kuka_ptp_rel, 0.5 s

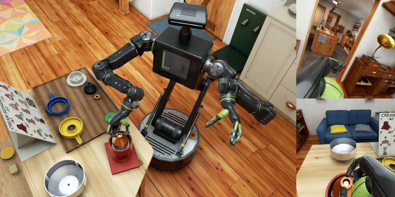R joints 79 22 -74 101 33 -93 127, 587 -28 952, 41 42 -81, 71 -71 -1, 14, tips 17 26 107, 18 66 108, 7 45 63, -10 42 56, -22 42 51. L joints 33 69 2 143 30 -96 120, 446 369 1141, 89 -20 -41, -30 -93 -20, 96, tips 15 12 123, 21 -106 124, 4 -106 125, -13 -107 122, -28 -104 102. Torso joints 337. Base. Camera 1061 377 1965, -57 -31 -76, -52 85 3

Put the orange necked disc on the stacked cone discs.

R: PTP_REL {A1 -2.63, A2 0.19, A3 -1.23, A4 -0.19, A5 -2.64, A6 1.77, A7 0.98}
R: GRIP(0.0)
